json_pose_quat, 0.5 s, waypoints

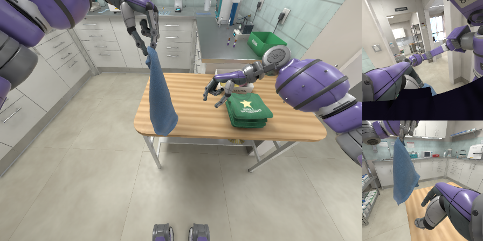R 510 -119 990, -39 42 -82, 63 77 9, 21, tips 15 22 125, 15 72 126, 7 43 74, -10 40 66. L 507 85 1176, -40 -15 -90, 12 97 -22, 0, tips 18 -39 123, 16 -55 124, 6 -45 63, -10 -43 56. Base. Head 0 52. Camera 161 0 1310, 62 0 -78, 0 -100 0
{"right": {"position": [0.510, -0.119, 0.990], "rotation": [0.266, -0.309, -0.902, -0.141], "gripper": 0.021, "thumb": [0.015, 0.022, 0.125], "index": [0.015, 0.072, 0.126], "middle": [0.007, 0.043, 0.074], "ring": [-0.010, 0.040, 0.066]}, "left": {"position": [0.507, 0.085, 1.176], "rotation": [0.199, -0.083, -0.972, 0.094], "gripper": 0.000, "thumb": [0.018, -0.039, 0.123], "index": [0.016, -0.055, 0.124], "middle": [0.006, -0.045, 0.063], "ring": [-0.010, -0.043, 0.056]}, "base": [0.000, 0.000, 0.000], "head": [-0.002, 0.902]}

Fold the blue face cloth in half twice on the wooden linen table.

{"right": {"index": [0.015, 0.071, 0.126]}, "left": {"position": [0.495, 0.084, 1.176], "rotation": [0.195, -0.196, -0.959, 0.057], "thumb": [0.017, -0.054, 0.117], "index": [0.019, -0.042, 0.119], "ring": [-0.010, -0.042, 0.056]}}
